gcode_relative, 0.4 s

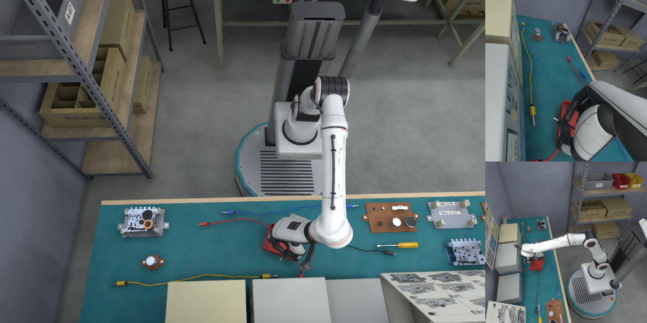R 657 -125 73, 31 8 -95, -59 -77 -26, 0, tips 25 53 155, 27 79 157, 9 63 92, -14 60 81, -31 59 74. Base. Camera 840 -290 1164, -44 1 -90, 0 100 1

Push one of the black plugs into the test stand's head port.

G91 G1 X3.2 Y-33.0 Z-17.2 A0.7 B-0.3 C15.8 S0.0
M100 (thumb) 0.4 2.8 -2.0
M100 (index) 0.6 -2.0 -1.4
M100 (middle) 0.0 0.6 -1.4
M100 (ring) -0.5 1.2 -0.5
